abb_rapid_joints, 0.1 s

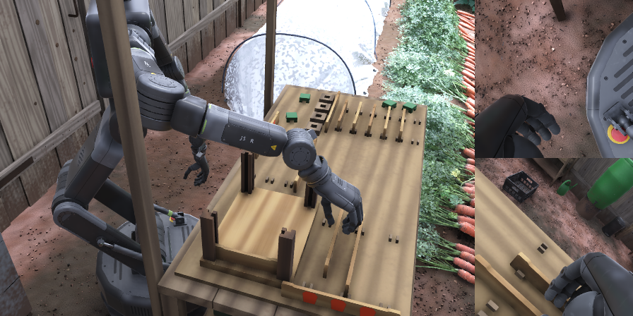R joints -50 99 30 72 93 -35 14, 451 -661 943, 0 0 -100, 93 -38 0, 17, tips 15 31 125, 21 63 126, 4 63 126, -13 63 122, -28 65 110. L joints 22 19 -96 33 66 -25 27, 170 250 411, -65 5 -76, -76 8 65, 42, tips 15 -18 125, 21 -75 125, 4 -75 125, -12 -76 122, -27 -78 109. Torso joints 326. Base. Camera 84 -1395 1672, 14 81 -57, 98 -18 -1
T_ROB_R: MoveAbsJ [-50.4,98.8,30.5,72.3,93.2,-35.1,13.9], vmax, fine, tool0;
T_ROB_R: g_MoveTo 16.8;
T_ROB_R: Set_thumb [15.1,31.0,124.8];
T_ROB_R: Set_index [20.5,63.0,125.6];
T_ROB_R: Set_middle [3.5,62.6,125.8];
T_ROB_R: Set_ring [-12.6,62.7,121.6];
T_ROB_R: Set_little [-27.9,65.4,109.6];
T_ROB_L: MoveAbsJ [22.0,19.4,-96.0,32.8,65.8,-24.6,27.1], vmax, fine, tool0;
T_ROB_L: g_MoveTo 41.7;
T_ROB_L: Set_thumb [15.1,-18.3,124.5];
T_ROB_L: Set_index [21.0,-74.7,125.2];
T_ROB_L: Set_middle [4.1,-75.3,125.3];
T_ROB_L: Set_ring [-12.4,-75.9,121.7];
T_ROB_L: Set_little [-27.3,-77.7,109.0];
Set_torso [326.2];
Set_base [0.0,0.0,0.0];

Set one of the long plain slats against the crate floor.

T_ROB_R: MoveAbsJ [-51.3,98.9,30.2,72.2,93.5,-34.1,14.0], vmax, fine, tool0;
T_ROB_R: g_MoveTo 16.7;
T_ROB_R: Set_thumb [15.2,31.0,124.8];
T_ROB_R: Set_ring [-12.6,62.2,121.7];
T_ROB_R: Set_little [-27.8,65.4,109.5];
T_ROB_L: g_MoveTo 41.5;
T_ROB_L: Set_thumb [14.7,-18.3,124.0];
T_ROB_L: Set_index [20.9,-74.9,125.2];
T_ROB_L: Set_middle [4.1,-75.2,125.4];
T_ROB_L: Set_ring [-12.4,-75.7,121.7];
T_ROB_L: Set_little [-27.0,-77.3,108.9];
Set_base [0.1,0.1,0.0];
